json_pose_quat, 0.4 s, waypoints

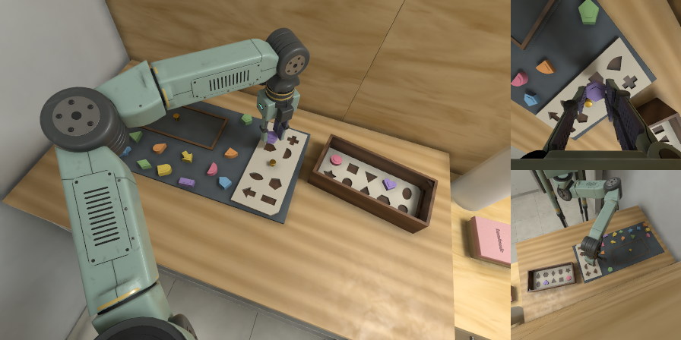R 761 -5 92, 0 0 -100, 71 -71 0, 31. Base. Camera 321 -78 660, 48 12 -87, 33 -94 5
{"arm": {"position": [0.761, -0.005, 0.092], "rotation": [0.001, -0.923, -0.384, -0.002], "gripper": 0.031}, "base": [0.000, 0.000, 0.000]}

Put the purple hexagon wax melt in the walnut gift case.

{"arm": {"position": [0.739, -0.147, 0.105], "rotation": [0.001, -0.956, -0.293, 0.000], "gripper": 0.000}}
